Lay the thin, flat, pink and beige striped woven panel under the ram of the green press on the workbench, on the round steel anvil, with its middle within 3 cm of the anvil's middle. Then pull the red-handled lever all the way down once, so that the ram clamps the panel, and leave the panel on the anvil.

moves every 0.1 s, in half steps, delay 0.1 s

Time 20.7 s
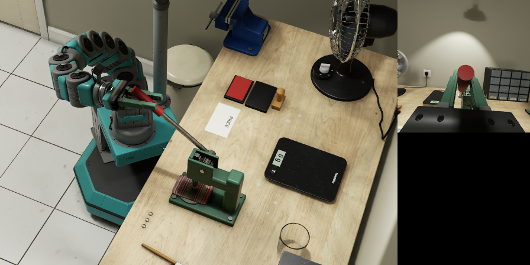C553 R495834526590474464463499407023e426877608

R574434470
R578442469
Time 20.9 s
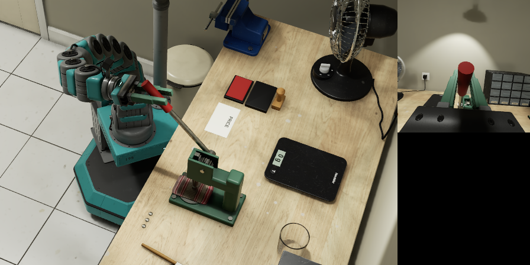C553 R502826523590475463462500407023e433873604

R574456470498498496500
R567468473
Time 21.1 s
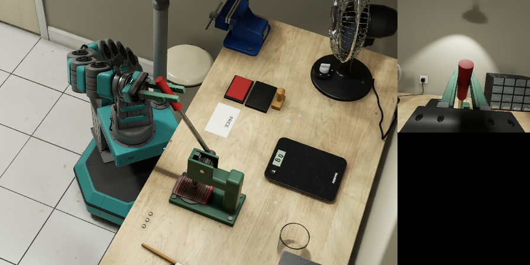C553 R509820520590475463462500408023e440871598

R550480480
R536492487499500498500
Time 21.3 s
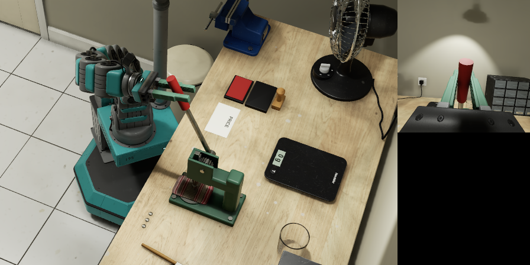C553 R515817518590475464463500407023e446870593

R522498490
hold
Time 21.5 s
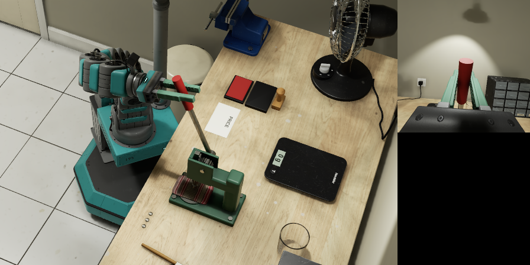C553 R517816517590476463462500407024e449871591

hold
hold
R507504497498500496540
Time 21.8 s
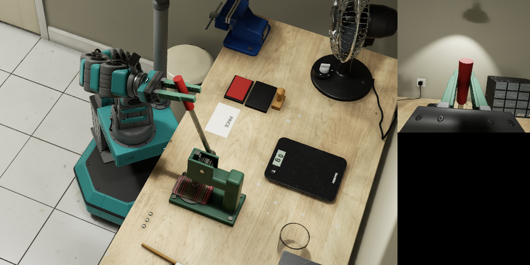C553 R517816517590475463462500407023e449871590

R504504498498500496540
R504504498499500498540
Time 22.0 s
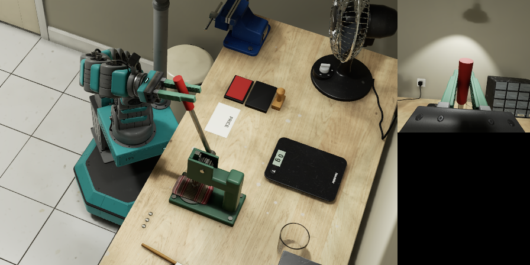C553 R517816517590475463462500407023e449871591

R502504499500500500540
R493506503500500500540
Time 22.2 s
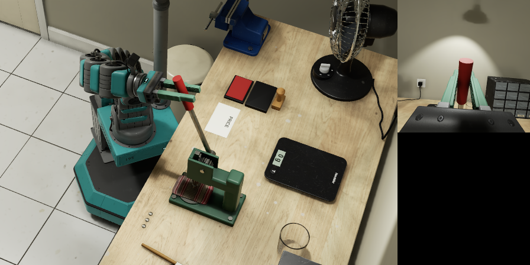C553 R517816517590474464462500407023e449871591

R480500513499498498540
R463502520499500498539
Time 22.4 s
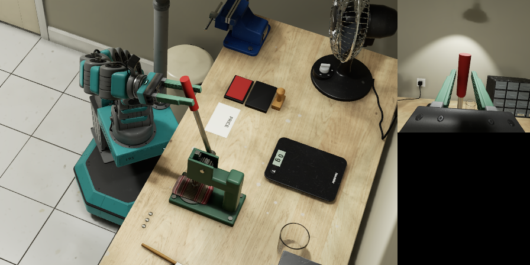C553 R516817517590475463462500407041e448871592

R447506523
R429508533500500500500
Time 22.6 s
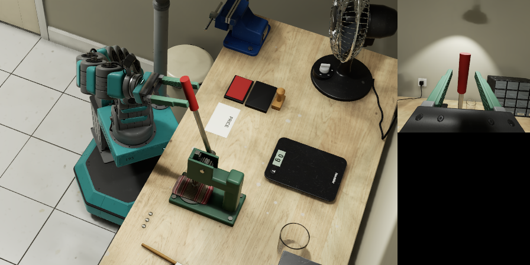C553 R513818519589474464462500407059e445871594

R422514531
R428510529
